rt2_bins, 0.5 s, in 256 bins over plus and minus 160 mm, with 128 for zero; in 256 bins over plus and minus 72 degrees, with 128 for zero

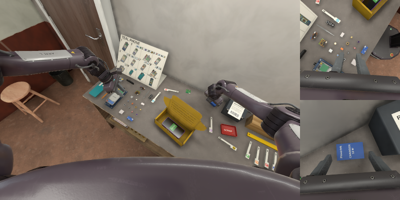R 593 -451 848, 28 -41 -87, -83 -56 0, 93. L 550 164 997, -4 -42 -91, -100 9 0, 29. Base. Head 0 57. Camera 127 -1 1580, 54 0 -84, 0 -100 0

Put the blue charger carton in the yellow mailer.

0 136 118 106 128 128 128 40 128 128 128 128 128 128 188 128 128 128 128 128
